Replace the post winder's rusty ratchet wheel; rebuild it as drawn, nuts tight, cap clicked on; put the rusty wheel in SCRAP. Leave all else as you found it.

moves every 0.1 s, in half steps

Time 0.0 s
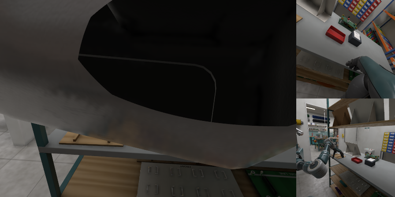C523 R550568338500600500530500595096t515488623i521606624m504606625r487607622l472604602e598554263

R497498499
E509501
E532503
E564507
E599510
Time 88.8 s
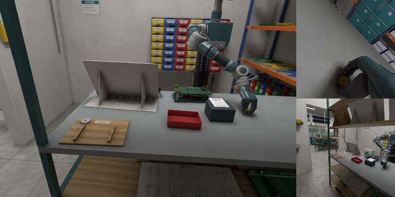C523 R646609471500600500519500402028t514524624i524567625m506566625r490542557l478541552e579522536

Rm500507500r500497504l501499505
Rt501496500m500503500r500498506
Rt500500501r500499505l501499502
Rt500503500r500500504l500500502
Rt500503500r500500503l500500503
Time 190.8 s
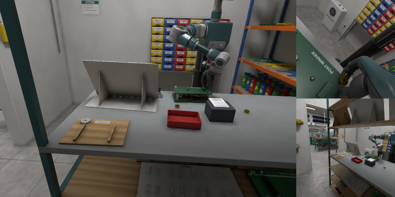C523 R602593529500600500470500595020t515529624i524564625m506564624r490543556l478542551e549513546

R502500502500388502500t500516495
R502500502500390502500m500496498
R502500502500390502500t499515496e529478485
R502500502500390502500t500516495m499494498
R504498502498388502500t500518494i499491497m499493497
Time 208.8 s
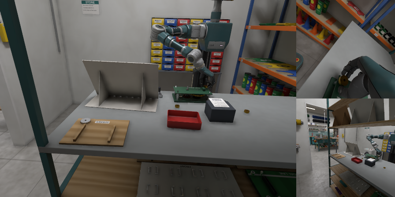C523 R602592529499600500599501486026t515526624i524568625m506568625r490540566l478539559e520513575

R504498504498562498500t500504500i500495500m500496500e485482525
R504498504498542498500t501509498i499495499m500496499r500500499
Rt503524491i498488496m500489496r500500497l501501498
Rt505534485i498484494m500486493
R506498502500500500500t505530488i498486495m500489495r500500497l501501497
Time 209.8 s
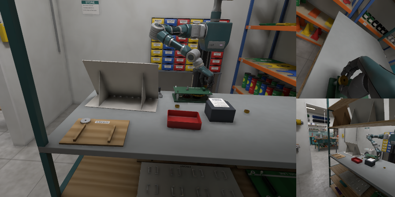C523 R601592529499600500596501471019t515530624i524564625m506563624r490540559l479540554e518510578

R504500502500440500500t502508498i499496499m501499500r500501497l500501498
R504500504500430500500t501507498i499497499m501500500l500501498
R504500504502410500500t500508498i499496499l500501498
R504500504502394500500t500509498i499495499r499501499
R504500504502386500500t501513496i499493498m500496498
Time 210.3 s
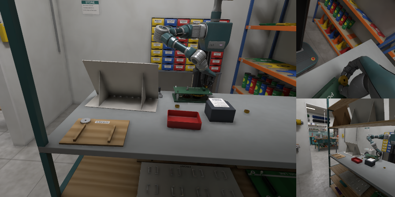C523 R602592529500600500589500546020t515529624i523565625m507563624r490542557l478542551e525514567

R504500504500384502500t501517495i499492498m499495498r499502499
R504500504500384502500
R504498504500384502500t501518494i499491497m500494498
R502498504500382502500
R502500504500382502500t501518495m500495499e571490449
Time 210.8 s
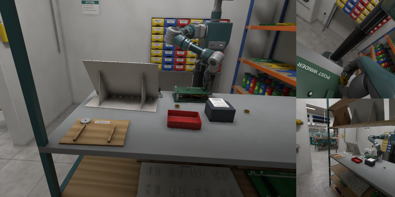C523 R602592529501600500504500600019t515529624i523564625m506562624r490543556l478542551e543515550

R502500502500384504500
R502498502500384504500
R502500502498384502500t500515495i499492498m500496498
R502500502498384502500t499513496i499493498e535476482
R502498502498384502500t499512497m500497499
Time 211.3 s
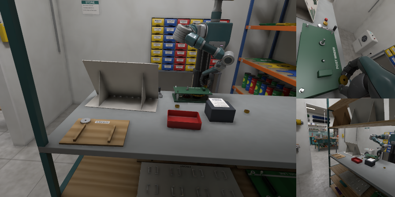C523 R602592529500600500416500555019t516530624i523565625m506563624r490543556l478542551e556511543

R502498500498384502500
R502500500498384502500
R504500500498382502500t499511497m500496498
R504500500498382500500t500510497
R504498500498384500500i500493498
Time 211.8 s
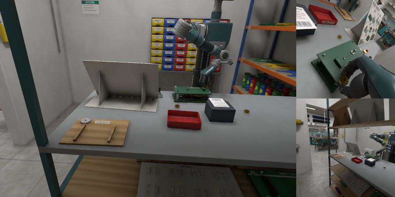C523 R602592529500600500411500455019t513530624i523565625m506564625r490543556l478542551e555504543

R504498500500384500500t501510497i500492498m500495498e438480535
R504500500500384500500t502513496i499492498m500494498e409504556
R504500502500384498500t503515496i499491498m500492498e386528583
R504500502498384498500e375542608
R504498500498384500500i499492498m500494498e386534617
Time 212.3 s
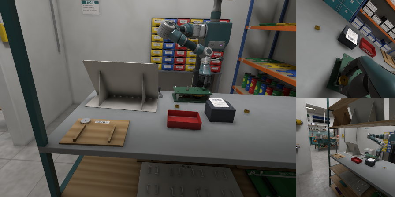C523 R601592529500600500493500400019t514530624i524564625m506563625r490543556l478542551e532506560

R506500500500384500500t501513496i499493498m500497498
R506500502500388500500t502510498i499495499
R506500504500402498500t502506498i499497499m500498499
R506498502498452496500t501502500i500499500m500499500
R504498502498510498500t501500500i500501500m500500501e491522514
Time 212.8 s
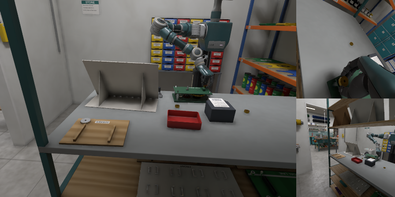C523 R602592529499600500561500420021t513527625i524564625m506563625r490543556l478542551e520503575

R504498504500560500500t500501500i500502500m500502501
R504500504500592500500t501500500i500503500m500503500
R504500502498610498500t501499499i500503500m500502499e539556446
R502500500498616498500t501495499i500506500m500505499r500499501l500499501
R502498502500616500500t501495500m501506500r500500503l500500503e576536416
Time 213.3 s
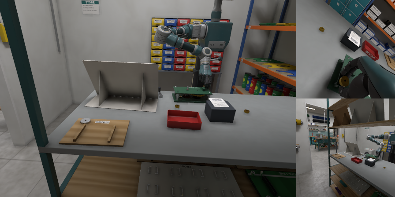C523 R602592529501600500480501402030t513524624i524569625m506569625r490542557l478541552e527515565

R502498502500616502500r500499504l500499504
R500500502500616502500t501499500r500498507l501497504e586526428
R498504504500616502500t501500500l501498505e585500434
R500500502500616502500r500500503l501499503e585466438
R502498502500616502500m500499500r500500502e581444448
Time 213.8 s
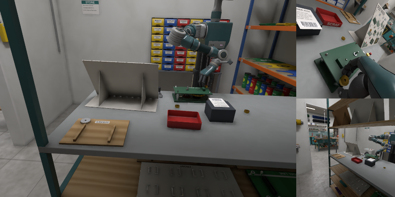C523 R602592529501600500406501466035t515522624i524571625m507572625r490541564l478539558e548516547

R504496502500614502500r500500502l500500502e562448463
R502496502500614502500e539470478
R500498504500616500500
R500498502500616500500l501500500e492514504
R500500502500614500500
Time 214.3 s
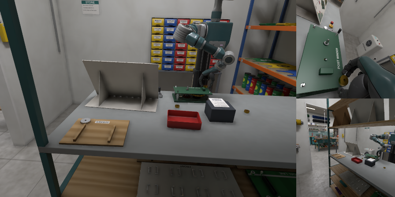C523 R602592529500600499422500563034t515522624i524571625m507571625r490541566l479539560e556511542

R502498502500612500500
R502498504500612500500
R502500502500612498500
R500500502500612498500
R500500502500612498500
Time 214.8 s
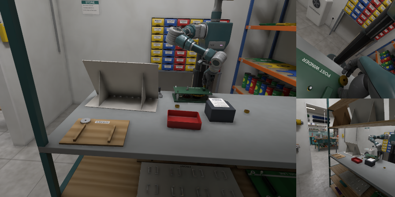C523 R602592529500600500512500599034t515522624i524571625m507571625r490541566l479539559e545516549

R500500504500612500500
R500500504498612500500
R502498502498612498500
R502498502498612498500t500502500i500499500m500498500
R500500502498612498500t500504500i500496500m500495500
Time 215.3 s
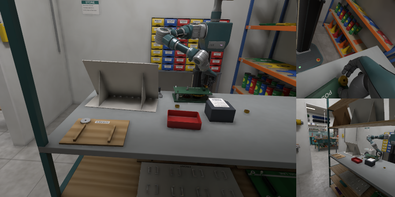C523 R602592529499600500591501542033t515523624i524571625m507570625r490541566l479539559e527517565

R502500504498608498500t500504500
R504498506498572498500t500504500i500496500m500495500
R504496504t500504500i500496500
R504498502498504500500i500496500
Rt502515496i499494498m499493497r500500499l500500499
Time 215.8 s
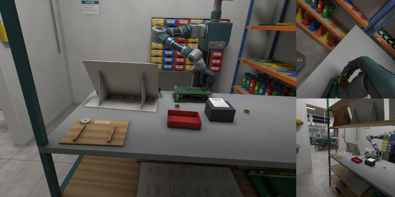C523 R602592529500600500600500500023t515527624i524565625m507565625r490541566l479539559e520515575

Rt503526490i498489496m499488495r500500497l500500497
R502500504500494500500t502523492i498491497m499491496l501500497
R504500502500460502500t502525491i498488496m500489496r500500497
R504500502500420502500t503526490i498486496r500500497l501501498e537504446
R504500502500398500500t502521493i499489497m500491497l500500498
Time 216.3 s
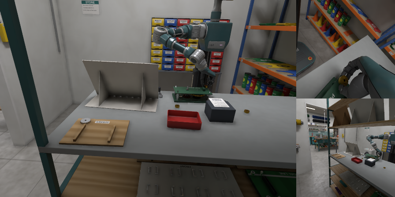C523 R602592529500600500593500537018t515530624i523564625m506562624r490541561l479540556e523516570

R504500504502392500500r500500497l500500498
R504500504502392502500t501520493m500492497l500500498
R504500504500392502500i499490497m500493497r500501497l500501498
R502500504500392502500t500517495i499492498m500494498l500501498
R502500504500392502500t500515495i499493498m500495498r500501498l500501498
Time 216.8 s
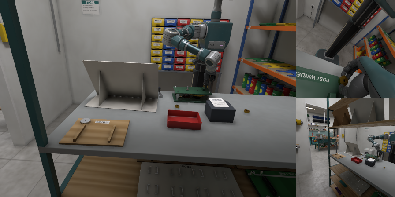C523 R602592529501600500523500597019t515529624i524564625m506562624r490541558l478540552e539518553

R502500502500390502500t500513496i499494498m500496498r500501498e564490453
R502500502500390502500t499512497m500497499l500501499
R502500502500392504500t499513497m500496499r500501499
R504500502500392504500t500517495i499491498m500493498r500501499e545482474
R504500502500392502500t500518494m500492497e543460476
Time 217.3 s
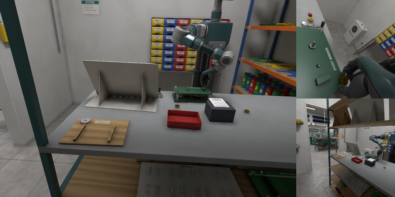C523 R602592529500600500432500574019t515530624i524565625m506563625r490543556l478542551e553514544

R504500502500392502500i498490497
R502500502498392502500t500515495i498490497e518462491
R502500500498390500500t500513496m499493497
R504500500500390500500i499491498m499493498
R504500500500392502500
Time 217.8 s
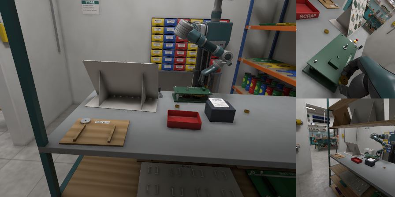C523 R602592529500600501401500486019t515530624i524565625m506563625r490543556l478542551e557505542

R504500500498392500500
R504500500498390500500e453480526
R504500502500392500500t501511497i499492498e432498539
R504500502500392500500t502510498i499493498m501494498e409516558
R504500502500392498500i499494498e386540585
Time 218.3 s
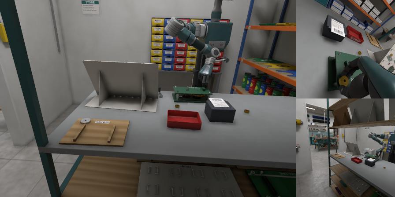C523 R602592529499600501456500410019t512529624i524564625m506563625r490543556l478542551e544502550

R504500504500392498500t503509498i499495499m500495498e379550606
R504500504498392500500t504509498i499496499m500496499e390544615
R504500504498392500500t504507498i499497499e415520606
R502500502500398500500t503507499m500497499
R504502504500404498500t503506499r500500501l501500501
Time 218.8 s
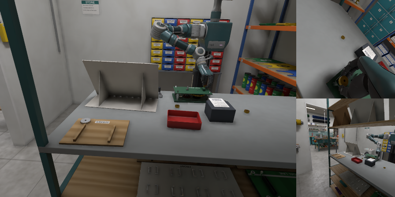C523 R602592529498600500547501412020t514528624i523564625m506563625r490543556l478542551e520508574

R504500502500430498500t502508498m500496498
R504500502500466498500t503511498i500495499
R504500502t503512497m500496499
R504500502500500498500r499500499l500500499
Ri499495499m500496499
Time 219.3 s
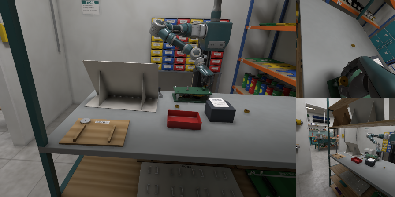C523 R602592529500600500566500425020t514528624i524563625m506563625r490543556l478542551e519504577

R504500504t503510498i499497499m500497499
R504496504t504517495i498493498m500493497l500500501
R504490502t505525491i498489496m500490495r500500501
R504478502i498488496m500489495r500501500e493506514
R504468504t504526491i498487496m499488496l500500499e489510521
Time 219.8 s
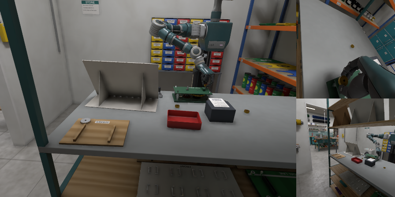C523 R602589529500600500566500425018t515530624i523564625m507562624r490543557l478542552e518505578

R512462497500502500500t504527490i498486495m499488495e496506510
R525458483500506500500t502519494i499490497m500492497r500500499e509496486
R546468464500510500500t502518495
R569484447500516500500t502517495i499491497m500493497
R583498436500518500500t502516496m499493498
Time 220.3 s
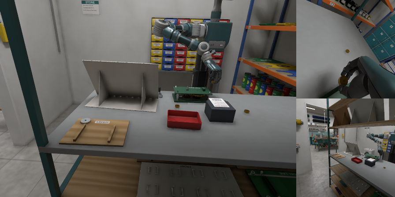C523 R613582520500600500560500420019t515529624i524564625m506562625r490543556l478542551e523504570

R587498432498518500500
R587498434498520500500t502518495
R587498436500520500500m500493496e592504422
R585498434500520500500m500493497e594498430
R585498434498520500500t502516495i499492498m500494497
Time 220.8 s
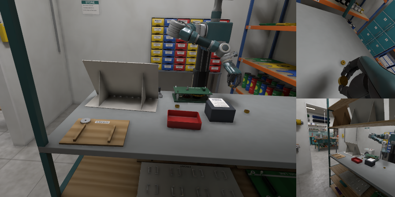C523 R635582502500600501545501411019t515529625i524564625m506562625r490543556l478542551e546505548

R587498434498518500500
R587498434498518500500
R583504434498520500500t501516495i498491497
R581514438498522500500
R564536451498516500500t501517495i498490497m500492497
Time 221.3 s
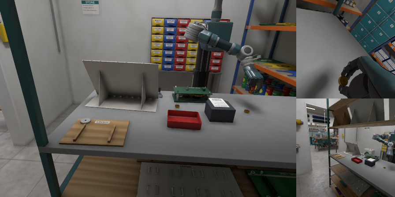C523 R657584485500600501528501404019t515529624i523564625m506562625r490543556l478542551e572509537

R544560468498508500500t502519494i499490497
R519576483t502520493i499489497m500491496
R504578494
R498566502t502519494
R500546504
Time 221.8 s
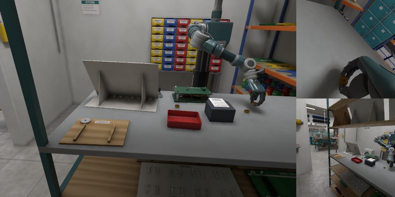C523 R661602482500600500526500404018t514530624i524564625m506562625r490543556l478542551e583520536

R502522502t502513497i498492498m500494498
hold
R500500502t502513497
Rt502513497i499493498m500495498
Rt501511497i499494498
R502502502t501510497m500496498
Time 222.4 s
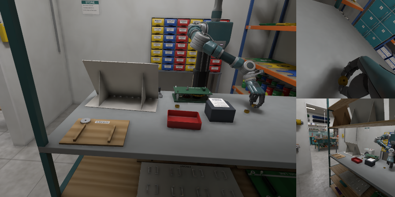C523 R661604482500600500526500404019t515529625i524564625m507562625r490543556l478542551e583522536

R502508502i499495498
R502514502
R500520502t502514496i499493498m499494498
R500520502t502518495i499491498m499492497
R502516502t502519494i499490497
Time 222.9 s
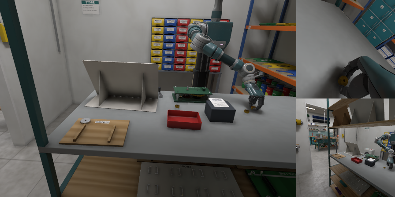C523 R661608481500600500526500404019t515529624i524564625m506562625r490543556l478542551e584525536

R502508502t501509498i499495499m500496499
Rt500499500i499500500m501500500
Rt500498500i500501500m501501500
Rt500498500i500502500m500502500
Rt500498500i500502500m500503500
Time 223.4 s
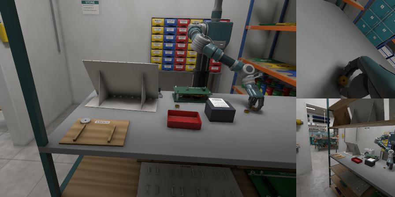C523 R661609481500600500526500404023t515527624i524566625m507564625r490543556l478542551e584525536

Rt500497500i500504500m500504500
Rt500494500i500505500m500507500r500499502l500499501
Rt500493500r500498506l501498505
Rt501494500r500499504l501499504
Rr500497504l501499503
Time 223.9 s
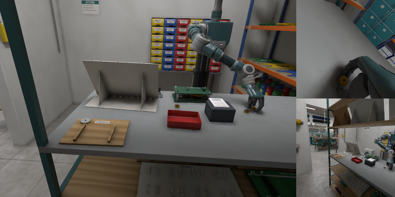C523 R661609481500600500526500404036t515520624i524571626m506571625r490541560l478540554e584525536

Rr500498504l501498503
Rt500501500
Rt500502500l501499502
Rr500500502l501500501
Rt500502500r500501502l500501501
R502492502t500502500
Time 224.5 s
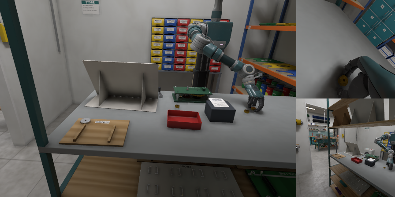C523 R661609481500600500526500404036t515521624i524571626m506572625r490539565l479538558e584525536

R502482502t499502500l500501501
R502462502
R502442502t499500500l500500501
R500424504t500499500
R496414506
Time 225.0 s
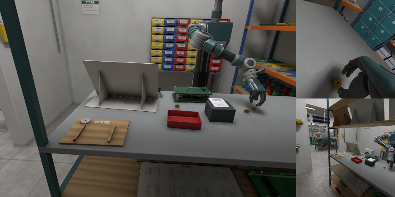C523 R661598482500600500526500404034t515522624i524571626m506572625r490540566l478539559e582519536

R483420513500510500500i500501500m500501500
R469438523500526500500
R452460532500544500500
R438478537500558500500
R428490543502566502500
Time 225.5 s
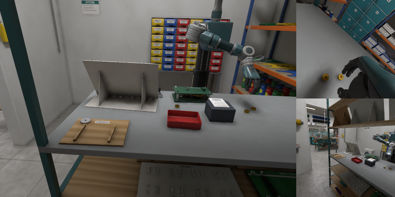C523 R650584487501600499498499400036t515522624i524572626m506573625r490540566l478539559e574510536

R424498548502568502500
R421500550500568500500
R419502550500568500500
R418502548502568502500
R418502548502570502500
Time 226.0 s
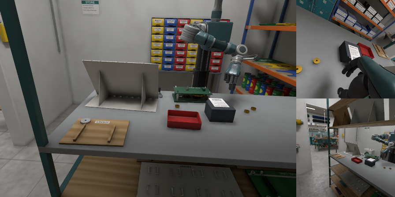C523 R629583499500600499442500419036t515522624i524572626m506573625r490540566l478539559e566511538

R420502548502570500500
R419502550502568500500e467498512
R419502550502568502500e472468509
R420500548500568502500
R424500546500566502500
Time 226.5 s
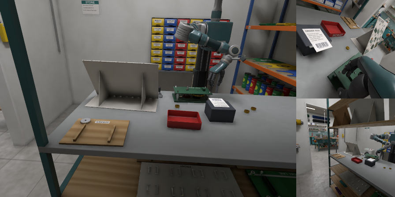C523 R608583511500600499406500467036t515522624i524572626m506573625r490540566l478539559e557509542

R428502545502562500500
R448506532502546500500
R473514519502524500500
R494514508500508502500
hold
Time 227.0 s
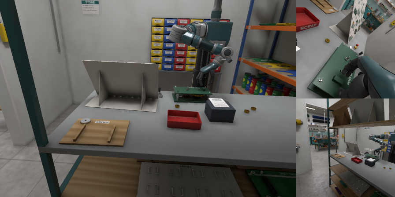C523 R596585518500600500400500500036t515522624i524572626m506573625r490540566l478539559e550512546

Re523432489
hold
hold
hold
hold
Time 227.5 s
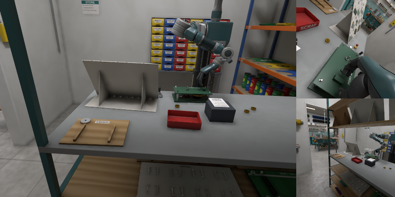C523 R596586518500600500400500499036t515522624i524572626m506573625r490540566l478539559e553503544

hold
R498506500
R494512498
R492524498
R496530498500500502500t500503500i500497500m500497500
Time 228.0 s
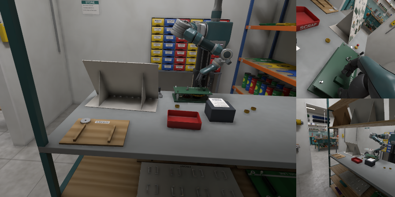C523 R595588517499600500400499500036t515522624i524572626m506573625r490540566l478539559e553505544

R500528500t500505500i500494500m500495500
R502520502500500502500m500495500
Rt500504500i500494500m500495500
R502502502t500504500i500494500m500495500
Rt500504500i500494500m500495500
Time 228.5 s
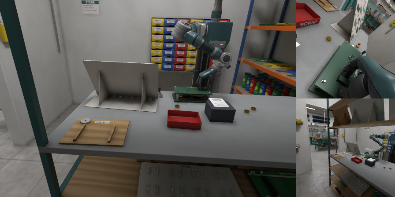C523 R595593517498600500400498500023t515527624i524564626m506565625r490540566l478539559e554508543

Rt500504500i500494500m500495500
R500502502500500502500t500505500m500495500
Rt500505500i500499500m500495500
Rt500506500i500500499m500494500
Rt500506499m500500499
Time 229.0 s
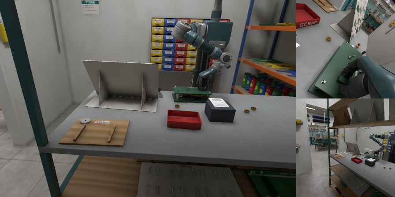C523 R594593517498600500400498500014t515531625i524561626m507560626r490540566l478539559e554507543

Rt500507499
Rt501509498i499495499m499494498
Rt503520493i498488497m499486495r500500497l501501498
Rt504531486i497482493m499481491
Rt505534484i497482493m499481490r500500497l501501497
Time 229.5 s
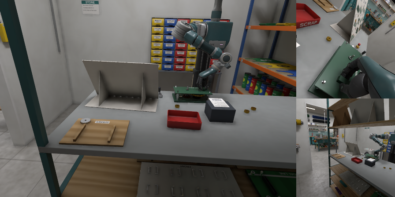C523 R594593517498600500400498500010t515533625i524559625m507559626r490540564l479540558e554508543

R504502504500500504500r500500497
R506502502500500508500t504534484l500500498
R506502500499500514500r500500497l500500498
R506502500501500518500m495481490r500500497l500500498
R506504500501500520500
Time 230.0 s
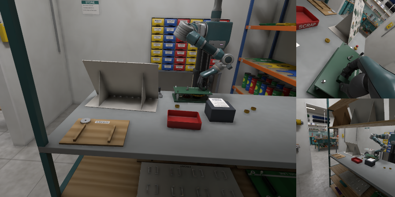C523 R595593517490599500401490500010t516534624i524559626m510559626r490540560l479540554e558508541

R506502502499500520500r500501497l500501498
R504498502499500518500e533500486
R502490502499500514500t504531486i496480492m496478488l500501498
R502478502e522472493
R502464502r500501499e514462497
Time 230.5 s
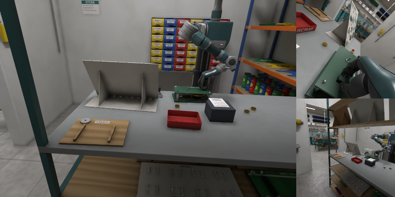C523 R595591517479598500402479500010t515535624i524560626m504559627r490541557l478541552e565506539

R502460502t505532485i496481492m501480489l500501499
R502462504502500504500
R502470502r500501499
R504480502
hold
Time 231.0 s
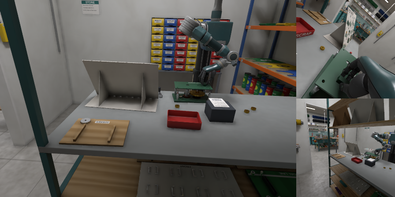C523 R595584517478598500402478499010t515534624i523560626m502558627r490542556l478542551e565500539

hold
Rt503533485
hold
R502496502
R502492502498498504500
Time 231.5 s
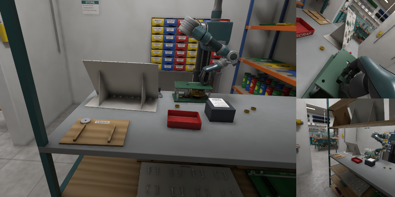C523 R595583517478598500402478499010t515534624i523560626m502558627r490542556l478542551e565500539

R502488502498494506500t502532485i497480491m503481489
R508484502498488508500
R516482503496484508500e524476495
R530488505496484506500t501533485i496482492m497482490e534468494
R544494506498484504500e545480490
